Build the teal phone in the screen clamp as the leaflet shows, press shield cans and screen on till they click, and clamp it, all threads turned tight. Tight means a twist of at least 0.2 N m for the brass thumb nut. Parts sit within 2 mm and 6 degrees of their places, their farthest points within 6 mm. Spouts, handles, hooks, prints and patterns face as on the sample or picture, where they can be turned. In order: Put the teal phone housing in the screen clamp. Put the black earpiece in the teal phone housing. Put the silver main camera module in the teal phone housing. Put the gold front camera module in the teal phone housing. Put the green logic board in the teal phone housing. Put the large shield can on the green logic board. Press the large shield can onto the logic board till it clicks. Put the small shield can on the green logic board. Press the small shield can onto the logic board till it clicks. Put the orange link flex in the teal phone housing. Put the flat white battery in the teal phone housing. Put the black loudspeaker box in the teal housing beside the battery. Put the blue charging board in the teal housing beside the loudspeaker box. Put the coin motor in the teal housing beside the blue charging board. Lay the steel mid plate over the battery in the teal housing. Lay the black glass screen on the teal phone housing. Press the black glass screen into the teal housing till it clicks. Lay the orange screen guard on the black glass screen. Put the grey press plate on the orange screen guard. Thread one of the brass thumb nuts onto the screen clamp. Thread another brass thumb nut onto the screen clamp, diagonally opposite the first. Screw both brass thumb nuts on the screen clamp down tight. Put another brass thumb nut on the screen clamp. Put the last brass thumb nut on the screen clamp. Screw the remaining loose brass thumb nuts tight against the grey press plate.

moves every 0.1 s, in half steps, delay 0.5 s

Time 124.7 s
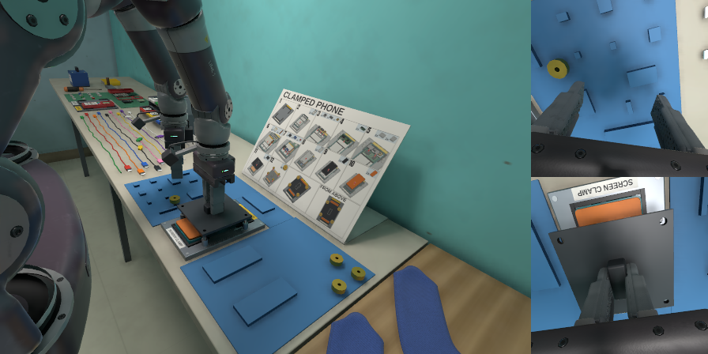C527 R480594386501600500438500578019e465484343 L447593432500600500476500597082e422478400

hold
R500498496
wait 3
R499502497
R501508498
R501510498
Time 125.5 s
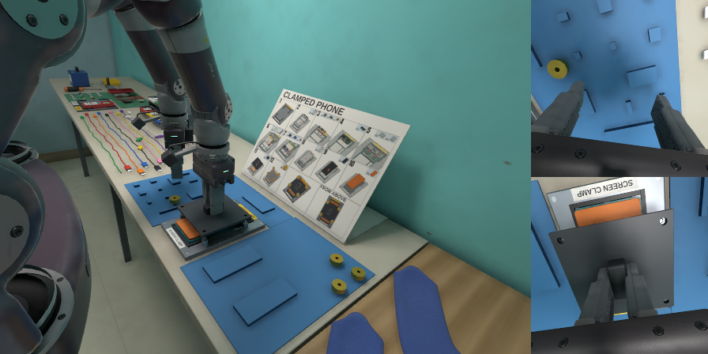C527 R480594386501600500438500578019e465484343 L447593432501600500476500597082e421478400

R499510497
R499510497
R499508497
hold
R499500497
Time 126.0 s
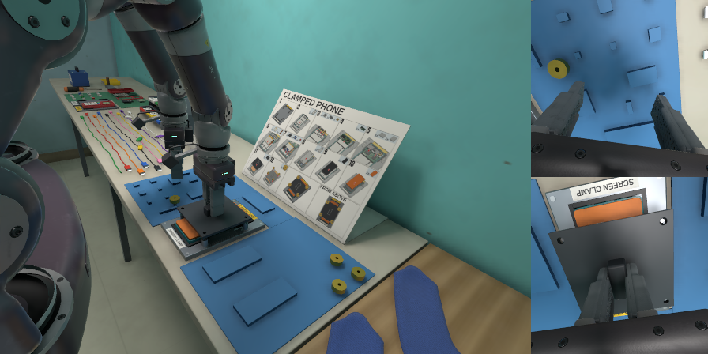C527 R480596386501600500438500578019e466485343 L447593432501600500476500597082e421478400

hold
hold
R499500497500500500513
hold
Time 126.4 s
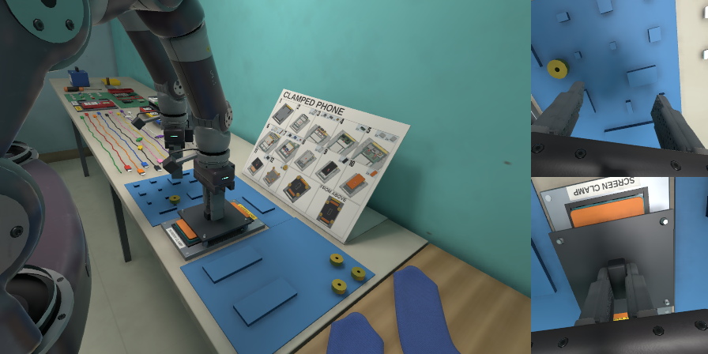C527 R480598386501600500438500578019e466487344 L447593432501600500476500597082e421478400

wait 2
R499488497 L500494496500496500500
R499472497 L501488491500486500500
R511458493500496500500 L502486482502470501460
R532446487500488500500 L504488472502448501460
